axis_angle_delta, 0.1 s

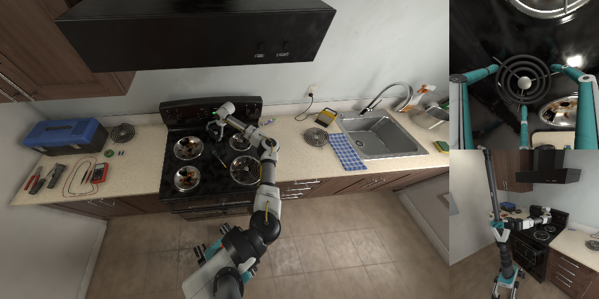R 745 -450 28, 29 17 -94, -24 97 10, 130, tips 0 -71 199, 62 37 199, -62 36 199. Base. Head -36 56. Camera 64 -52 958, 45 -32 -83, -58 -81 0

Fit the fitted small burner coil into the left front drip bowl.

position: -1.2 0.7 3.4; rotation: -0.07 -0.93 0.35 0.2; gripper: 11.5; thumb: 0.0 2.2 0.1; index: -2.7 -1.6 0.1; middle: 2.7 -1.6 0.1
base: 0.0 0.0 0.0
